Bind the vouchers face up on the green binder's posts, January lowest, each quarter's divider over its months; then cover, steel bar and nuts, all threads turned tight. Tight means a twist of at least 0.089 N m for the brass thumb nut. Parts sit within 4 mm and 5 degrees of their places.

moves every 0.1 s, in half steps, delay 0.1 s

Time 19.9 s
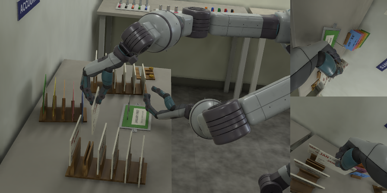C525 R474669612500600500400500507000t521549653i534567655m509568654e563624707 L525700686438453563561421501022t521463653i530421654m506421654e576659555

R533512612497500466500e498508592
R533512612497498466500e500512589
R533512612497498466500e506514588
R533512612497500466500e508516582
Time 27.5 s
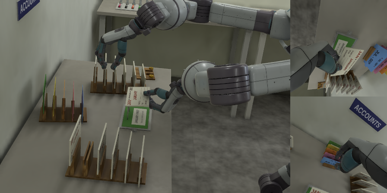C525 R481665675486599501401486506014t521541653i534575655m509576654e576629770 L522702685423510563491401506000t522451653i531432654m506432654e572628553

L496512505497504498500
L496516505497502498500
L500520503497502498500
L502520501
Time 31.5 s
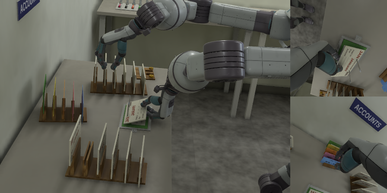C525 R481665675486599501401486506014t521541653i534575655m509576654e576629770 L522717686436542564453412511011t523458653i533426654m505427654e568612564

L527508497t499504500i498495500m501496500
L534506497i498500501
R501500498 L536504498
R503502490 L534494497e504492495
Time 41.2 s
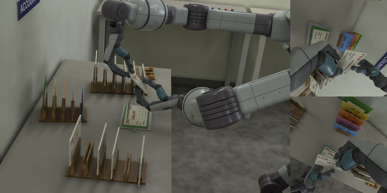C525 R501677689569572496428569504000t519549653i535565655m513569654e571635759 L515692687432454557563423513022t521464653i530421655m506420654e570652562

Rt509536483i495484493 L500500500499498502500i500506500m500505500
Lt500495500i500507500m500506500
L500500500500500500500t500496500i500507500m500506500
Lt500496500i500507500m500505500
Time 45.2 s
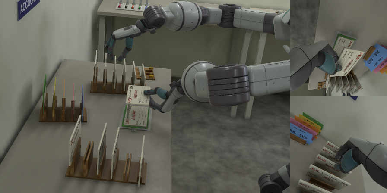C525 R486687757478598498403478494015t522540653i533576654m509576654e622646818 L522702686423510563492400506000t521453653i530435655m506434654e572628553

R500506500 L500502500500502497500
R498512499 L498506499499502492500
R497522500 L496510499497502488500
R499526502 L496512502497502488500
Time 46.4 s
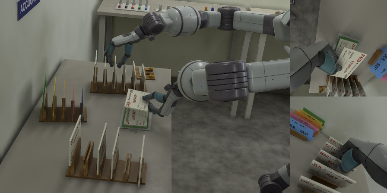C525 R485695757479598499402479494015t522540653i533576654m509576654e622649817 L521709686426519565483402508000t521453653i530435655m506433654e571626555

hold
R499500502499500494500t500503500i500497500m500496500 L502502501
R497500500499500487500t500505500i500496500m500495500 L500502503t506463483i499527487m500510495
R493500500500500483500i500495500m500495500 L498500503
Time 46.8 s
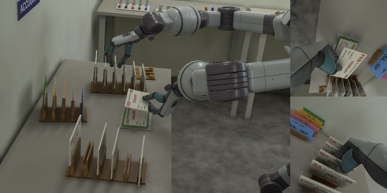C525 R486695758483598499402482494011t522542653i534574655m509573655e620649816 L521709686426519565483402509000t521453653i530435655m506433654e571626555

R494500498502500484500t500505500i500495500m500495500
R496500499501500488500t500504500i500495500m500495500 L496500499
R500498500t500504500i500495500m500495500 L498500496
Rt500499500i500495500m500500499 L499500494
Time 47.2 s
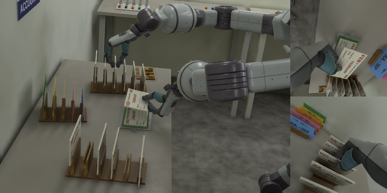C525 R485695758491600499401491494002t522546654i534568655m509568655e617648814 L521709686426519565483402509000t521453653i529435655m505433654e571626555

Rt501514495i499494497m499494496 L504500495
R500498500t503528488i497489494m498488493 L505500496
R498492499t505539481i496485492m498483491 L506500499
R500474497t505536483i496484493 L504500501
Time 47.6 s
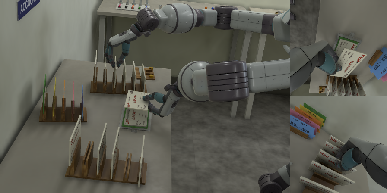C525 R485695757491600499401491494000t521548652i533567654m508567654e617647814 L521709685426519565483402509000t521453653i529435655m505433654e571626554

R499456494e493476500 L504500505
R501438481
R502426467 L501498506
R503422451 L499498504
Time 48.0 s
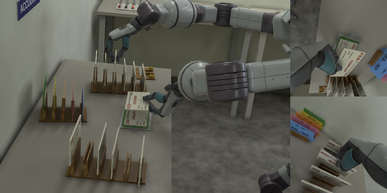C525 R485684754490600499401490494000t521549652i532568654m507567653e615643814 L522709686426519564483402508000t521453653i529435655m505433654e571626555

R503422448 L498500503
R502442457 L499500502
R500462473 L500500500
R499484487
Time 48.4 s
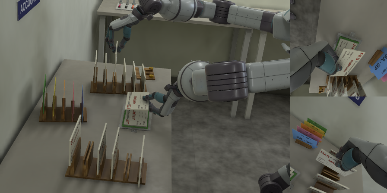C525 R486672745491600499401490494000t521549652i532568654m507567653e610640811 L521709686426519565483402508000t521453653i529435655m505433654e571626555

R500492497 L500500500
Rt505535484i497482492
hold
hold
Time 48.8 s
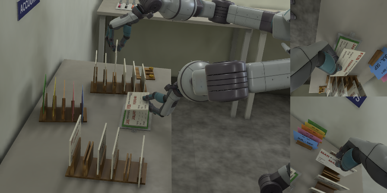C525 R486671745491600499401491494000t521549652i532568654m507567654e610639811 L521709686426519565483402508000t521453653i529435655m505433654e571626555

hold
hold
hold
R504500488502500494500 L500504500500500493500t504477491i500517493m501506497
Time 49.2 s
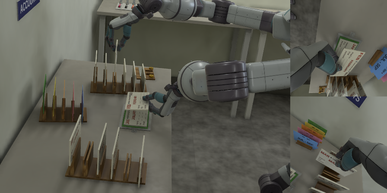C525 R486671745491600499401491494000t521549653i532568654m507567654e610639811 L521709686426519565483402509000t521453653i529435655m505433654e571626555

R505502472501502488500e476488482 L500510500500500483500t501496499i500503499m500501500
R511504444499502477500e454484465 L497518500498500472500t500501500i499500500m500499500
R512506425499504467500t504534484m500484492e435484446 L496524499497500463500i499499500
R515508410501504461500e423484432 L496526499495500459500t500500499m500499499
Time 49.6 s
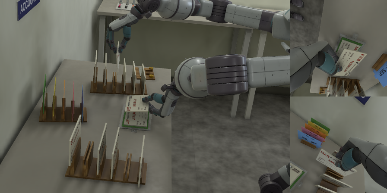C525 R488672736504600499400504496000t521549653i532568654m507567654e603637805 L522713686430531564466406509003t521456653i529434655m505432654e570620558

R516508406500506458500e420484423 L500526497496500460500i500499499
R519510405500506458500e422484420 L508520499498500472500t500503499i499496499m500496499
R517506404500506458500e427484416 L518514498499500484500t500507500i500488499m500492500
R519510405500504458500 L532514496497502493500t500510500i500485499m501488500
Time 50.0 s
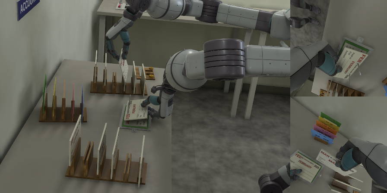C525 R493674717532595498405532500000t521549652i532568654m507567654e588634789 L523718686438545564448415510010t521459653i529429654m505428653e568614562

R517506404500504458500 L534506497t500506501i501489500m501492501
R518510407500504458500 L537502497t500501501i501496501m501497501
R519512408500504458500 L536494498i501501501
R517512418500504463500e455500411 L531482498500500503500i500502500
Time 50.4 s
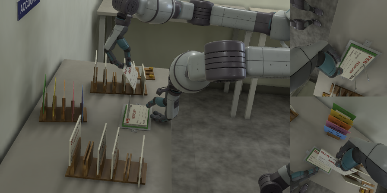C525 R498675699558582497418558503000t521549652i532568654m507567654e576634770 L530718685438546564448415511024t521464654i530419655m506420655e569614561

R515510432499504470500 L524474498501500508500
R508504459500502483500 L513476499502500521500
R505502479501500491500 L503484500503500530500
L493484503503500537500
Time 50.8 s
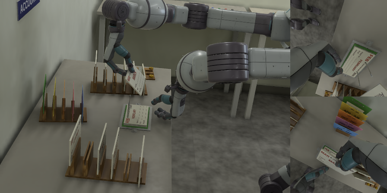C525 R501676689569572496428569504000t521549652i532568654m507567654e571634759 L533714685433538564458410510022t521463654i530421654m506421655e570616557

R500500500 L489482502505498541500
Rt503534484 L489482502506498543500
L487482501506498543500
L487482501504500542500
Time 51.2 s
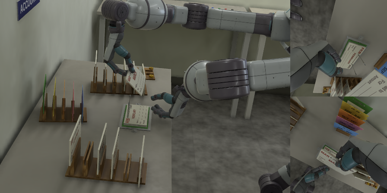C525 R501676689569572496428569504000t521549652i532568654m507567654e571634759 L530709685425516564485401508022t521463654i530421654m506421655e572628554

L487484501504500542500e506558492
L490484500506500543500e506558495
L487484501506498543500
L486484499506498543500
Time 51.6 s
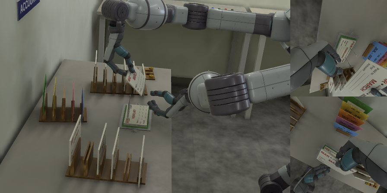C525 R501676689569572496428569504000t521549652i532568654m507567654e571635759 L528704685424493565514401505022t521463654i530421654m506421655e573638552

L484484501504498542500
L486486499504500542500
L484484501504500542500
L484486501505500541500
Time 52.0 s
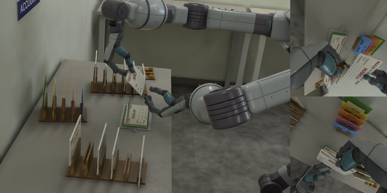C525 R501676689569572496428569504000t521549652i532568654m507567654e571635759 L525700685429470564541409503022t521463654i530421654m506421655e574649553

L482482502505498538500
L477480501503498530500e500520510
L472476502502500521500e497502508
L469472502502500511500e495486504
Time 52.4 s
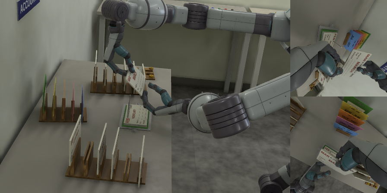C525 R501676689569572496428569504000t521549652i532568654m507567654e571634759 L521695686437455563559420502022t521463654i530421654m506421655e574653554

L469474502
L473476503
L482486502
L492494501
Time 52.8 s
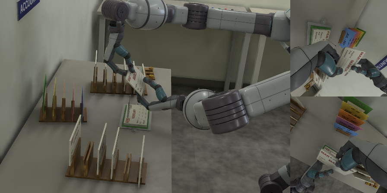C525 R501676689569572496428569504000t521549652i532568654m507567654e571634759 L516690686438453562561421501022t521463654i530421654m506421655e574650555

Rt502534484i498481491m501485492
L500500500
hold
Ri494484493m497485493
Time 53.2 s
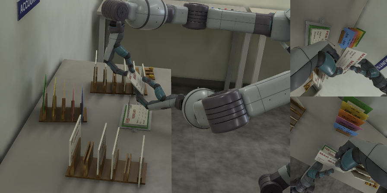C525 R501676689569572496428569504000t522548653i536565653m512568654e571634759 L515690686437453562561421501022t521463654i530421654m506421655e574650555

L500502497495498504500t501495499i500503500m500504500
L499504494489496512500t501493499i500504500m500505500
L499504494488496513500i500504500m500505500
L498504496491498509500t500496500i500505500m500505500
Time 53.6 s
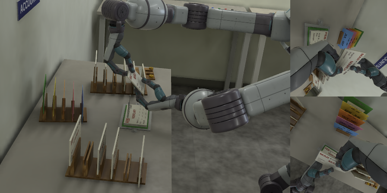C525 R501676689569572496428569504000t520549652i531566654m512568655e571634759 L515691685439453564565424507013t522458653i530424654m506425655e573650555

Rt504534484i498483492m496484491 Lt500497500i500505500m500505500
L498500499499498502500t499497500i500505500m500505500
Lt500496500i500505500m500505500
Li500505500m500505500
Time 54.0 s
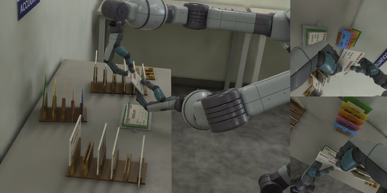C525 R501676689569572496428569504000t520549652i532566654m511568654e571634759 L515691685439454564566426509004t521455653i530430655m506431655e573650556

L500500500t500501500i500505500m500501500
Lt500494498i500504498m500503498
Lt502479492i500511495m500507496
Rt505534484m497483491 Lt504466485i499518491m501511494
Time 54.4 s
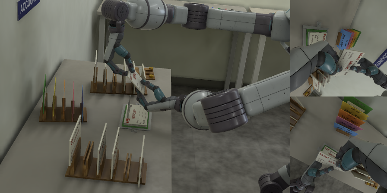C525 R501676689569572496428569504000t520549652i532566654m511568654e571634759 L515691685439454564566426509000t521454653i530433654m506433654e573650556

Lt505463483i499522490m501512494
Rt504526489i498488495m497487494
R500500500500502500500t501509497i499496498m498495498
Rt499500500i500501500m499500500 L500500500499500502500i500522489
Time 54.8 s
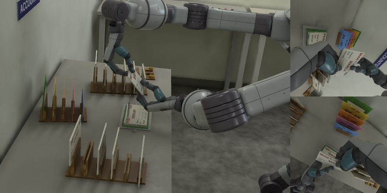C525 R501676689569572496428569505000t520548652i532567654m510569655e571635759 L515691685439454564566426509000t521452652i528433654m506433654e573650556

Rt500499500m501501500 Lm500513494
R497498500i500501500 L500500500500500500500
R493494500t500500499m500501500 L504504498501500498500
R484488501499498502500t500498499i500503500m500503499 L508508499501500496500
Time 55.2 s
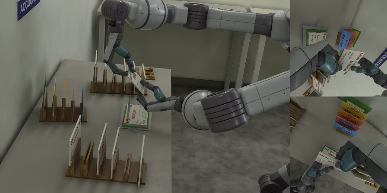C525 R500676689569572496428569505003t519546653i532568654m511571655e571634758 L515691685439454564566426509000t522452653i534434654m505432655e573651556

R471484499500498507500t501495500i500506500m499506499 L516514499501500488500
R460486498499498514500t501494500i501506500 L517516500501500481500
R450494494500496524500t501496501 L514514501500500473500e497476493
R445504495498494533500i501502501m499500501 L510512500500500466500e496466495
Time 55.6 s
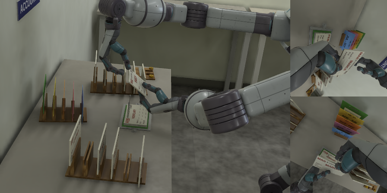C525 R492673688563578497422563503014t520541653i533574654m510576654e570632756 L518695685434461564557418509000t522452653i534434654m505432655e573650555

R441510492499494539500t501500501 L510510503501500461500e496460492
R440512494498494540500m499499500 L510512503501500461500e496460495
R441514492498494540500 L510510503501500461500e496456495
R441514492498494540500 L507510500499500460500
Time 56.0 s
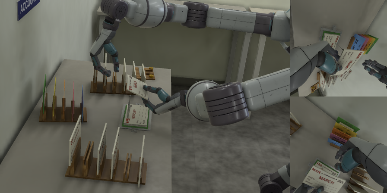C525 R479676687541591498409541499014t521540654i533575655m509575654e571633758 L520698685426478563534406507000t522452653i534434654m505432655e573642554

R441516492498496540500e509510521 L509512501500500458500m502514492
R441516492500496542500 L508510503499500460500
R441518492498494543500 L507512500501500461500
R441518492497494542500 L504508501501500464500
